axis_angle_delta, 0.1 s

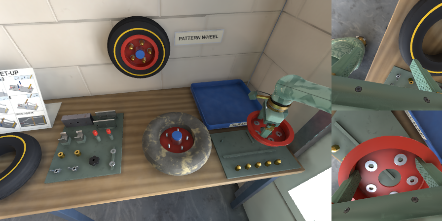R 453 -464 140, 1 0 -100, 87 -49 0, 105. L 317 553 201, -1 0 -100, 98 18 -1, 96. Base. Head -9 47. Camera 110 -12 676, 67 -10 -73, -15 -99 0

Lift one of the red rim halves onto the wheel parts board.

right position: 0.0 -0.1 -1.3; rotation: -0.98 0.21 -0.06 0.4; gripper: 11.0
left position: 0.0 0.0 0.0
base: 0.0 0.0 0.0
head: -0.2 -0.1
